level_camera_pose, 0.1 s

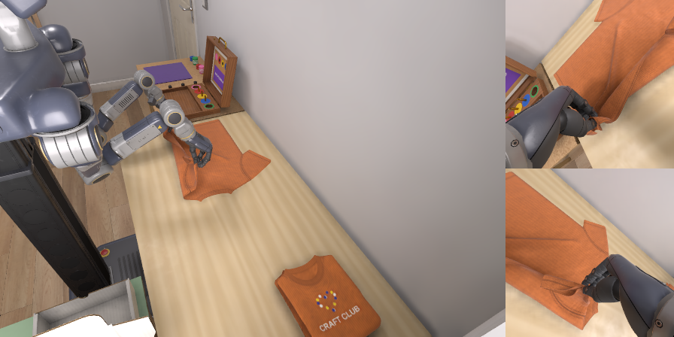R -179 726 826, -21 97 -9, 90 22 38, 0, tips 15 41 125, 23 52 126, 4 51 125, -13 47 121, -28 49 110. L -351 772 1091, -25 96 -9, -93 -26 -27, 0, tips 13 -38 125, 22 -51 126, 4 -52 126, -13 -47 122, -28 -49 109. Base. Camera 828, 2 68 74, 100 -4 0
R455682457479597491590522538000t500500500i500500500m500500500r500500500l500500500 L412693523475596491407474473000t500500500i500500500m500500500r500500500l500500500 B500500500

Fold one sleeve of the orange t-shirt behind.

R458684458478597492590523537000t505537480i496477489m501491495 L413694523473595488412470462000t503482493i498510496m500506497l500499500
